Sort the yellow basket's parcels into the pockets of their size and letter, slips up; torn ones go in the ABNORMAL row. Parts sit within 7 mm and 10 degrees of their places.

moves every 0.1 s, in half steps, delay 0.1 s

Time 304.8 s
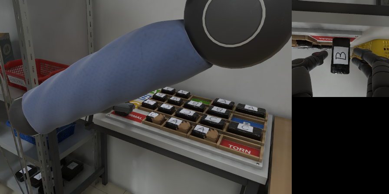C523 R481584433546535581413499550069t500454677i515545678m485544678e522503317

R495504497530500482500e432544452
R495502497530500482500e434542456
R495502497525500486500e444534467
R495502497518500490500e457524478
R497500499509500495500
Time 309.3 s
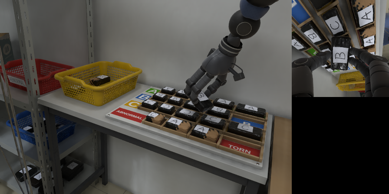C523 R553571430478592533417500444047t500464677i515534678m485534678e542445305

R589504501478470482500e527534578
R593504502479470479500
R591504503481470479500
R590504501483470478500
R588504500483470478500
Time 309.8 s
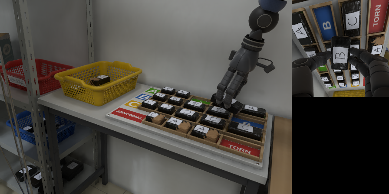C523 R577573429487599511434500424047t500464677i515534678m485534678e548453323

R582512499485472480500
R570518501488476481500
R546526500491484486500
R520528502
R503518501498498494500
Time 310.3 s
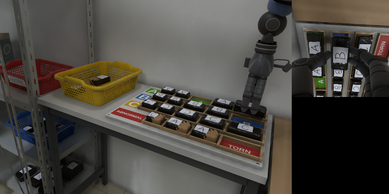C523 R595578429499600499451499413047t500464677i515534678m485534678e551457335

R498504501
hold
hold
R496512501502502499500
R496526501
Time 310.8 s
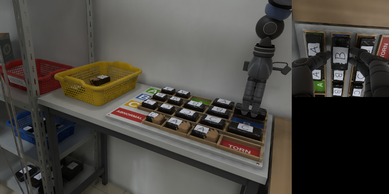C523 R595580429501600499451500413047t500464677i515534678m485534678e551458336

R496530501
R496526501
R496522501
R496518499t500507498i500495499m500495499
R497510499t500502500i500498500m500498500
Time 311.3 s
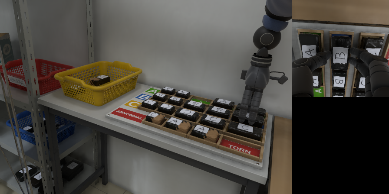C523 R595588429501600500450500413047t500464677i515534678m485534678e550461337

Rt500499500i500501500m500501500
Rt500498500i500502500m500502500
Rt500497500i500504500m500504500
Rt500497500i500504500m500504500
hold
